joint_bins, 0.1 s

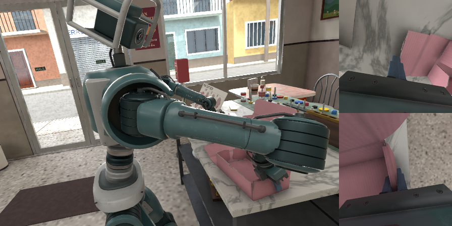R joints 82 44 -114 107 -132 56 -101, 484 -189 29, 40 2 -91, 4 -100 0, 9. L joints 77 50 -101 100 -96 63 -125, 445 203 41, 1 -17 -99, 6 -98 17, 0. Torso joints 442. Base. Camera 14 -673 530, 22 93 -30, 96 -26 -11

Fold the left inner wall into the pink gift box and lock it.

128 128 128 128 128 128 128 0 126 132 132 132 135 121 129 0 128 128 128 128
